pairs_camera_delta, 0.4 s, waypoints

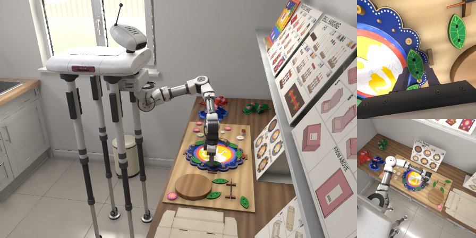R 185 238 1699, 2 90 43, -18 43 -89, 39. Base. Camera 1005, -2 -90 -43

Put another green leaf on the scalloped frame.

position x=+0 y=+11 z=+5 rotation rx=+0.0 ry=+0.0 rz=-0.1 grip=-6 | base forward=+0 left=+0 turn_left=+0.0
